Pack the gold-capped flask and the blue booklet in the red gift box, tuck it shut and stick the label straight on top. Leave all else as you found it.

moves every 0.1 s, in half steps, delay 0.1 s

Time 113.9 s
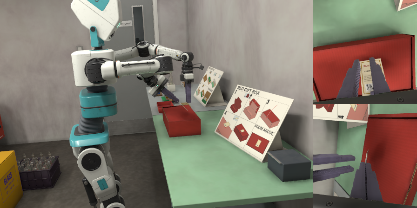C514 R526597649574567506433574494000e505534578 L542600652500600500507500400022e479519691

hold
hold
R496522499
R487544498 L498502500
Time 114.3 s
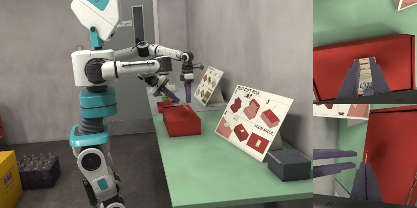C514 R527597651574567506433574495000e505535579 L542600652500600500507500400022e479519691

R480546500 L492520499
R477536498 L484540499502500498500
R479534498 L478550500
R486534499 L477548498500500498500
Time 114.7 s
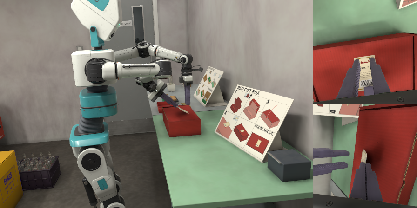C514 R523606651574567506433574495000e504540581 L540604652501600500507500400022e479520693

R490532500 L481546497500500498500
R494526499e496510511 L486542499
R496516499 L490534500
R498504498500500500510 L496524501
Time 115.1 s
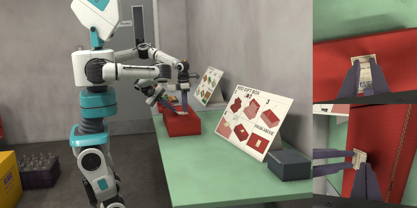C514 R521613651574567506433574495000e503544583 L536615652502600500507500400022e479523696

R498498500 L500512500
R498494500
hold
R496494499
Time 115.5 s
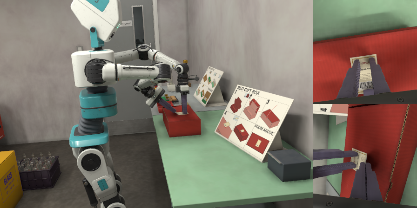C514 R521613651574567506434575495008e503544583 L536617652502600500508500400022e479524696

R487488498
R481480497 L500510500500500498500
R467466496 L500510500501500494500
R457452487500502500513e499476508 L498508500501500492500
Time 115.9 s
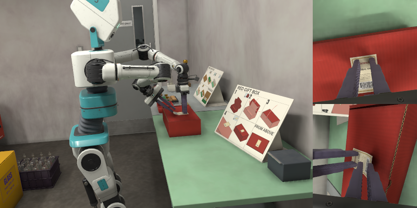C514 R518610650574567506433574495010e503543583 L536617652502600500508500400022e479524696

R460452459 L494498499499500494500
R473460428500500500526e506416475 L486488499
R481468408e503388463 L471486497499500504500
R482470402498502500514e501408451 L457496496499500508500
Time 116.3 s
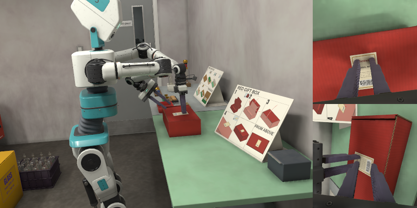C514 R510601642574567507433574495037e504533581 L534616652506600501508500400022e478521698

R484474399e501444439 L469514498
R487478407e499452437 L490522500
R491488441e497468462 L498516500500500500500
L500508500500500498500
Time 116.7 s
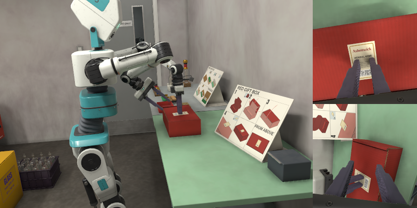C514 R507595621574567507434575495051e504518568 L528617651503600500508500400022e477521700

R502500498 L500508500499500496500
R502502500 L498506500501500496500
L494496499
L486484499
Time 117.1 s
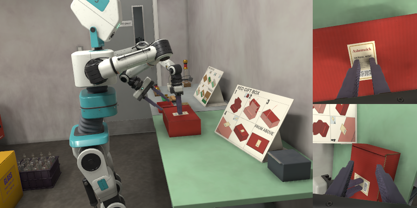C514 R506594618574567506433574495051e504516567 L528617651506600501508500400022e477520701

L469486499499500504500
L457498498499500508500
L471514497
L489522498
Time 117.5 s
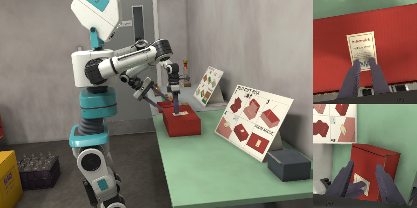C514 R506594618574567506433574495051e504516567 L522615651503600501508500400022e476517703

L498518498500500498500
L500508500499500496500
L500508500499500496500
L500508500499500496500
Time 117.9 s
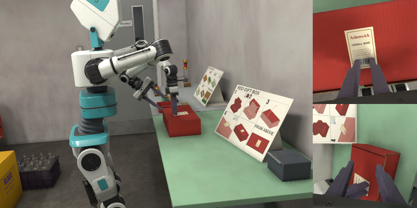C514 R506594618574567506433574495051e504516567 L521617651505600500508500400022e476518703

hold
hold
L500466500501500504500
L499424504501500506518
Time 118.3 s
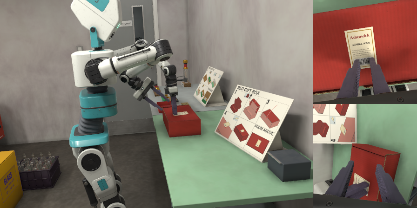C514 R506594618574567506433574495051e504516567 L521617651506600500508500400022e475517704

L501404518499500504500
L496410535499500504540
L496418556501500504540
L497430562500500502531
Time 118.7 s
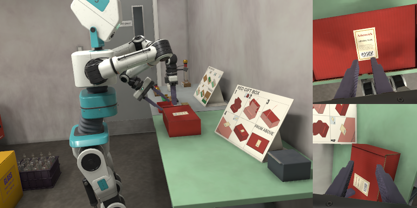C514 R506594618574567506433574495051e504516567 L520600655503600500508500400039e471509708

L497460539
L498488513
hold
hold
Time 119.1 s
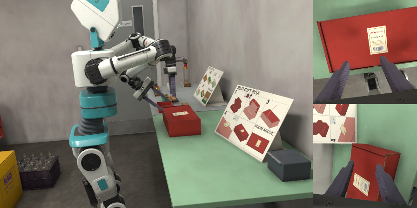C514 R506594618574567506433574495051e504516567 L520590663502600500508500400070e466505714

hold
hold
hold
hold
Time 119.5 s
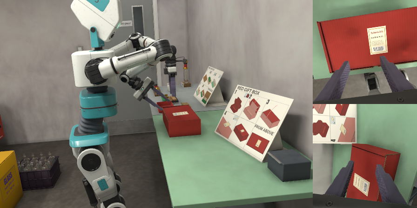C514 R506594618574567506433574495051e504516567 L520590663502600500508500400070e466505714

hold
hold
hold
hold
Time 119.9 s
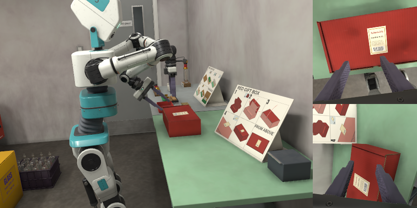C514 R506594618574567506433574495051e504516567 L520590663502600500508500400070e466505714

done
